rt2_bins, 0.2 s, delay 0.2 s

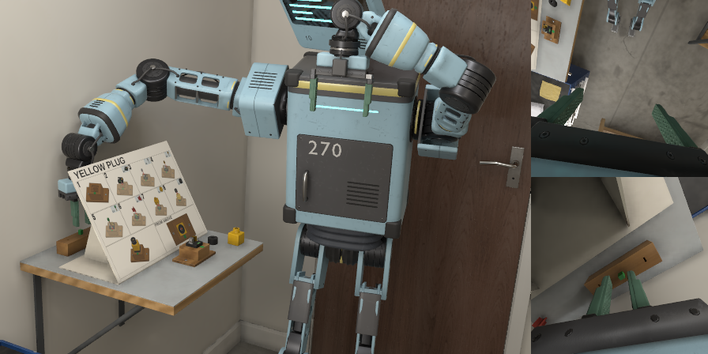R 334 -665 78, 0 1 -100, 87 -49 0, 26. L 365 27 463, 1 0 -100, 0 100 0, 110. Base. Camera 1828 285 714, -92 -27 -27, -29 96 5

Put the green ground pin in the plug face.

0 127 128 119 127 127 158 207 128 128 128 128 128 128 0 128 128 128
